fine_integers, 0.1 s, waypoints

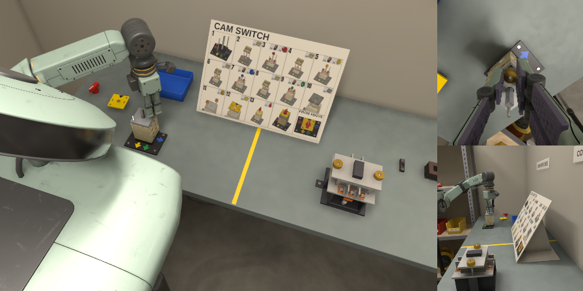R 584 90 128, 0 0 -100, -68 -73 0, 15. Base. Camera -18 -299 885, 57 17 -80, 32 -95 2
58404,9047,12789,-29234,11478,-37,1527,0,0,0

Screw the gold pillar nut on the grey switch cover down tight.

58396,9104,12857,-27012,16030,-39,2144,-34,-29,2
